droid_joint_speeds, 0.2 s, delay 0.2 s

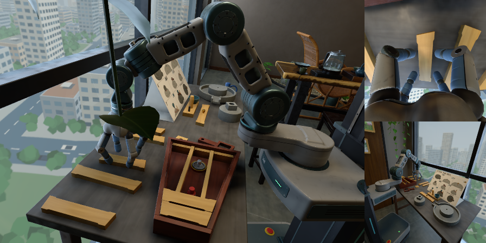R joints 13 -15 33 96 0 52 -30, 639 -29 36, 0 0 -100, 86 52 0, 69, tips 0 -44 157, 44 0 157, 0 44 157, -44 0 158. Torso joints 514. Base. Camera 540 571 482, -11 -88 -46, -99 8 10

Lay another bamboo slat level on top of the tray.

[0.00, 0.00, 0.04, 0.00, 0.00, -0.04, 0.00, 0.57, 0.000, 0.000, 0.000, 0.000, 0.000, 0.000, 0.000, 0.000, 0.000, 0.000, 0.000, 0.000, 0.000, 0.000, 0.000, 0.00]
